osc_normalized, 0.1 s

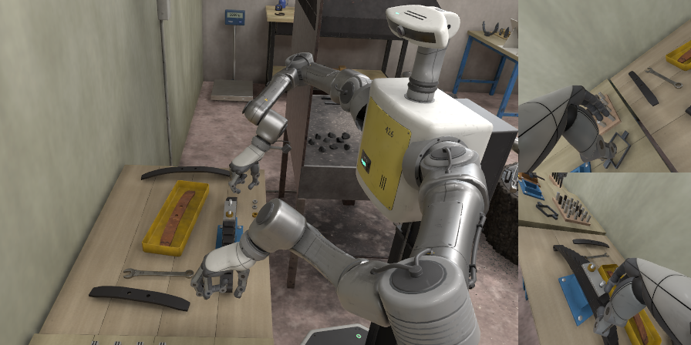R 411 -282 173, 1 0 -100, 93 37 1, 17, tips 16 27 122, 18 74 124, 7 47 80, -11 44 71. L 541 194 234, 0 0 -100, -98 18 0, 50, tips 13 -17 134, 26 -84 135, 7 -84 135, -11 -44 72. Base. Camera 623 850 939, -19 -83 -52, -98 19 5

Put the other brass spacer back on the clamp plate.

[-0.064, -0.084, -0.077, 0.000, 0.000, 0.000, 0.67, 0.000, 0.000, 0.000, 0.000, 0.000, 0.000, 0.000, 0.000, 0.000, 0.000, 0.000, 0.000, 0.000, 0.000, 0.000, 0.000, 0.000, 0.000, 0.03, 0.000, 0.000, 0.000, 0.000, 0.000, 0.000, 0.000, 0.000, 0.000, 0.000, 0.000, 0.000, 0.000, 0.000, 0.000]
